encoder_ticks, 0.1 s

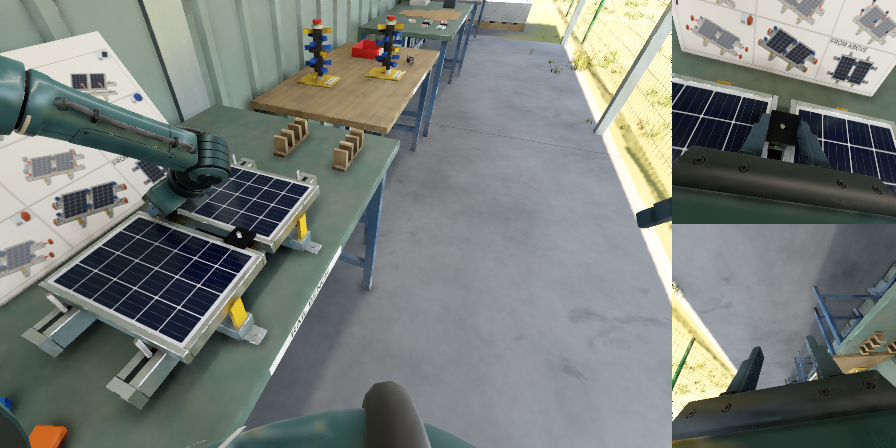R joints 64 80 -42 124 78 -88 40, 439 -351 261, 51 0 -86, -2 100 -1, 60. L joints -64 145 33 94 70 -80 -46, 526 415 124, 19 73 -65, 97 -26 0, 39. Torso joints 393. Base. Head 8 43. Camera 111 12 506, 72 11 -68, 15 -99 0
2774,2954,1569,3461,2934,1047,2498,60,1314,3699,2427,3114,2841,1139,1530,39,393,0,0,2048,2144,2537

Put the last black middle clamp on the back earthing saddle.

2774,2952,1568,3460,2933,1046,2497,60,1304,3702,2426,3109,2838,1144,1536,29,393,0,0,2048,2144,2537
